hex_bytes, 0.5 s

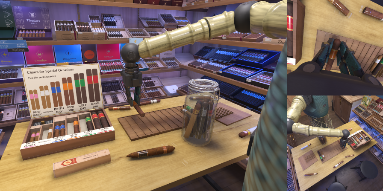R -45 330 795, 3 99 12, 92 -8 39, 22. Base. Camera 1189, 0 36 93, 100 -1 0

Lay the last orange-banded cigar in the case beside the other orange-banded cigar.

8852087708508AE81CD5C800800800
